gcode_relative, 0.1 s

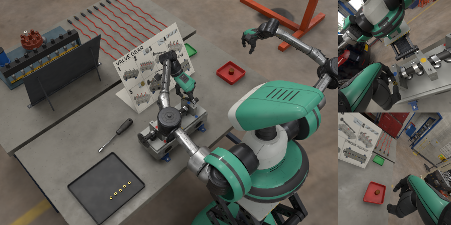R 472 -400 250, 0 0 -100, 97 -25 0, 23, tips 15 21 125, 15 73 125, 6 44 74, -10 40 66, -21 39 59. L 493 -8 155, 0 0 -100, 97 23 0, 3, tips 18 -33 106, 19 -57 108, 7 -45 63, -10 -42 56, -22 -42 51. Base. Camera -263 698 1404, 47 -38 -80, -65 -76 -2

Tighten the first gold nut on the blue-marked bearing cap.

T1 G91 G1 X0.0 Y0.0 Z0.0 A0.0 B0.0 C0.0 S22.6
T2 G91 G1 X1.0 Y0.4 Z0.0 A-0.1 B-0.1 C11.9 S10.1
T2 M100 (index) -0.5 -2.2 -0.1
T2 M100 (middle) 0.0 -0.3 3.4
T2 M100 (ring) 0.2 1.5 2.2
T2 M100 (little) -0.3 1.0 1.1
